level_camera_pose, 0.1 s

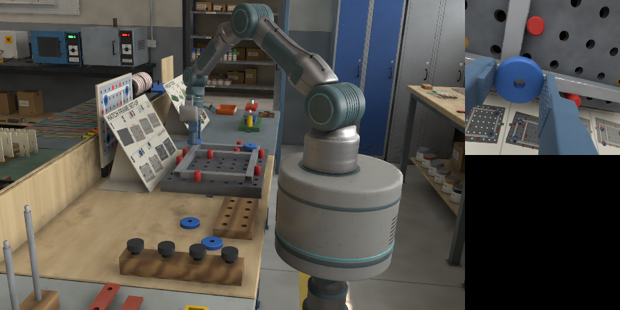R -141 485 1665, -2 99 -13, -14 -13 -98, 55. Base. Camera 598, 1 31 95, 100 -2 0
R465621666498599487486487402055 B500500500

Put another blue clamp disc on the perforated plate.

R469622682498599488486488402047
